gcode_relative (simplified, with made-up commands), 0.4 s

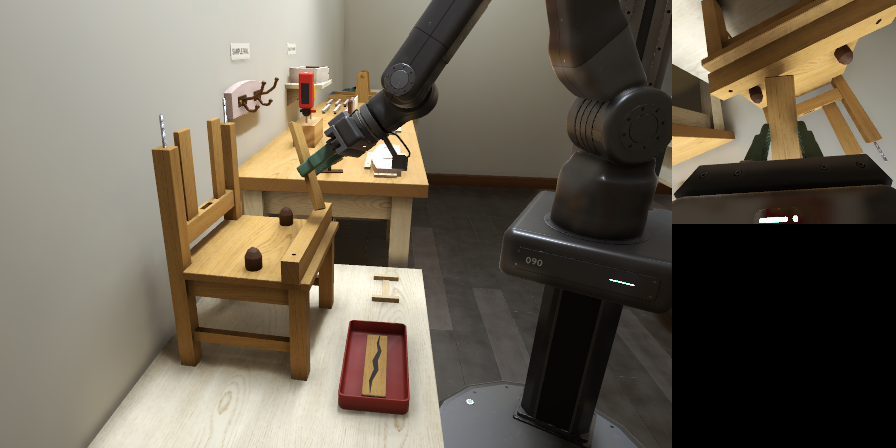R 289 -454 318, 33 -71 -62, 94 22 26, 37. Base. Camera 942 35 531, -78 -51 -37, -55 83 1

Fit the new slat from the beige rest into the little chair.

G91 G1 X58.0 Y-53.0 Z18.7 A-15.1 B4.3 C4.5 S19.8
